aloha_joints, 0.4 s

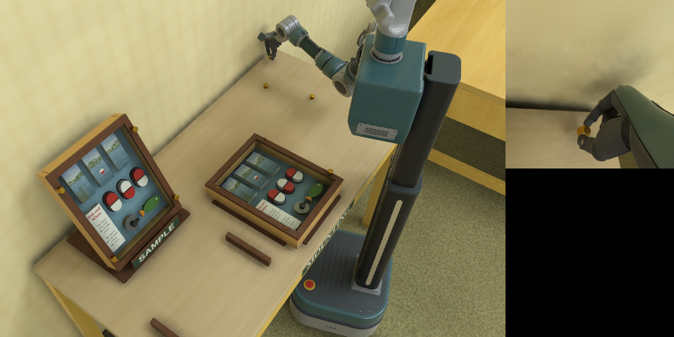R joints 11 25 30 80 5 -67 19, 483 -564 37, 0 1 -100, 64 -76 0, 6, tips 15 31 124, 16 59 125, 7 44 67, -10 41 59, -22 41 54. Torso joints 776. Base. Camera 100 1062 1326, 17 -61 -77, -96 -27 0
[0.194, 0.444, 0.518, 1.401, 0.081, -1.178, 0.336, 0.06, 0.015, 0.031, 0.124, 0.016, 0.059, 0.125, 0.007, 0.044, 0.067, -0.010, 0.041, 0.059, -0.022, 0.041, 0.054, 0.776, 0.000, 0.000, 0.000]

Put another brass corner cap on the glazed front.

[0.160, 0.441, 0.489, 1.705, 0.155, -1.420, 0.278, 0.00, 0.017, 0.043, 0.121, 0.018, 0.047, 0.122, 0.007, 0.044, 0.063, -0.010, 0.042, 0.057, -0.022, 0.042, 0.051, 0.776, 0.000, 0.000, 0.000]
